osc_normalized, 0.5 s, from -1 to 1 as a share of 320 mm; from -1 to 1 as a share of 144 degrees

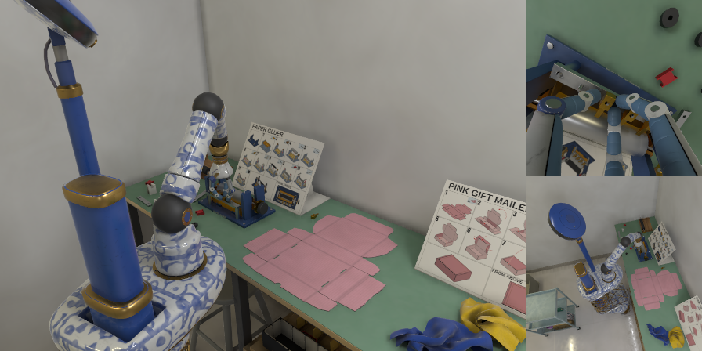R 525 188 87, -1 1 -100, 24 97 1, 18, tips 0 -29 146, 10 6 147, -10 6 146. Base. Camera -715 -817 915, 76 49 -43, 52 -85 -6

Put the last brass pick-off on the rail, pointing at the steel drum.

[0.001, -0.001, 0.203, 0.000, 0.000, 0.000, 0.74, 0.000, 0.004, 0.001, 0.000, 0.000, 0.000, 0.000, 0.000, 0.000, 0.000, 0.000, 0.000]
